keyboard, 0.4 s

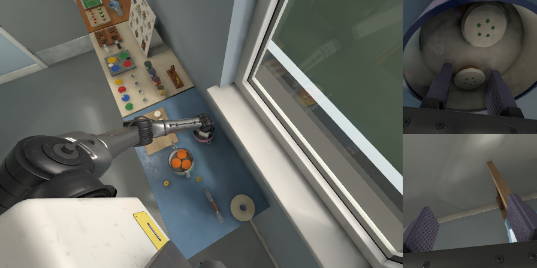R -248 836 -446, 0 100 0, -32 0 95, 94. L 40 913 363, 14 99 7, 38 -12 92, 46. Base. Head 46 69. Camera 952, 0 93 36, 100 0 0

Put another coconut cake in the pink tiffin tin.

L> a44 r50 w8 e7 j1 z8
